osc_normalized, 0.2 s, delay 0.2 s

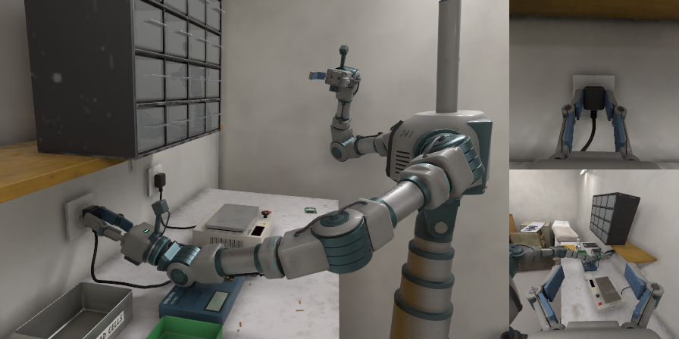R 341 -129 465, 31 95 -7, 94 -30 17, 96. L 768 451 151, 92 1 38, 2 -100 -2, 35. Camera 281 1115 430, 22 -95 -21, -97 -23 3

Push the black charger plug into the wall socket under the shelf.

[0.003, 0.001, -0.001, 0.000, 0.000, 0.000, -1.00, -0.063, 0.004, -0.039, 0.001, 0.006, -0.005, 0.47]
